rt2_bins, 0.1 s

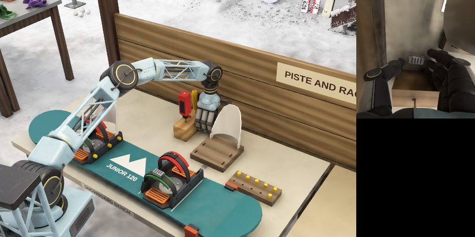R 908 -288 31, -5 1 -100, -99 16 5, 52, tips 0 -39 176, 30 36 178, 0 37 178, -30 36 178. Base. Camera -652 -810 1239, 75 33 -58, 36 -93 -6

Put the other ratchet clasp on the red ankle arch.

0 129 128 127 128 128 128 167 128 128 128 128 128 128 128 128 128 128 128 128 128 128 128
